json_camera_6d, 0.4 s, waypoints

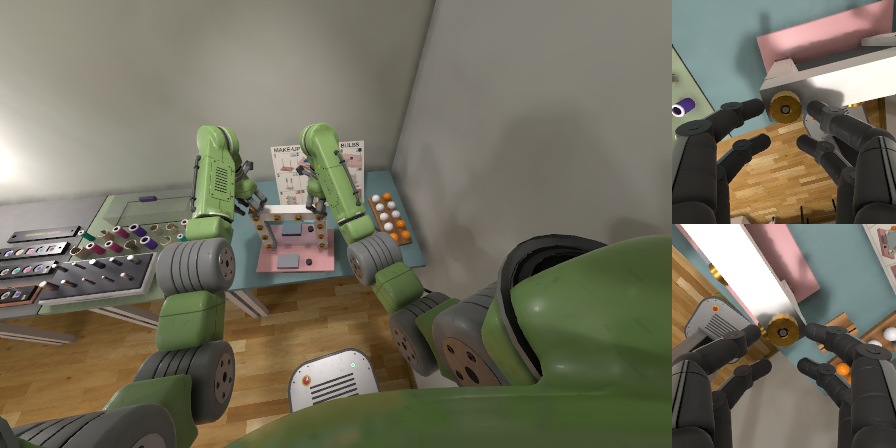R -41 -57 752, 0 57 82, 52 -70 49, 38, tips 18 -28 146, 18 26 147, -18 20 145, -18 -20 145. L -283 -48 745, 0 57 82, 97 20 -14, 37, tips 18 28 147, 18 -26 147, -18 -20 145, -18 21 145. Base. Camera 1664, 0 -57 -82
{"right": {"position": [-0.041, -0.057, 0.752], "rotation": [-0.853, -0.429, 0.298, 0.522, -0.700, 0.486], "gripper": 0.038, "thumb": [0.018, -0.028, 0.146], "index": [0.018, 0.026, 0.147], "middle": [-0.018, 0.020, 0.145], "ring": [-0.018, -0.020, 0.145]}, "left": {"position": [-0.283, -0.048, 0.745], "rotation": [0.249, -0.793, 0.556, 0.968, 0.205, -0.143], "gripper": 0.037, "thumb": [0.018, 0.028, 0.147], "index": [0.018, -0.026, 0.147], "middle": [-0.018, -0.020, 0.145], "ring": [-0.018, 0.021, 0.145]}, "base": [0.000, 0.000, 0.000]}

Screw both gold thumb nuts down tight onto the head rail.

{"right": {"position": [-0.040, -0.070, 0.760], "rotation": [-0.954, 0.247, -0.172, -0.301, -0.782, 0.546], "gripper": 0.037, "thumb": [0.018, -0.026, 0.147], "index": [0.018, 0.026, 0.147], "middle": [-0.018, 0.025, 0.147], "ring": [-0.018, -0.025, 0.147]}, "left": {"position": [-0.268, -0.050, 0.747], "rotation": [-0.573, -0.674, 0.466, 0.819, -0.470, 0.328], "gripper": 0.036, "thumb": [0.018, 0.026, 0.147], "index": [0.018, -0.026, 0.146], "middle": [-0.018, -0.025, 0.147], "ring": [-0.018, 0.025, 0.147]}, "base": [0.000, 0.000, 0.000]}
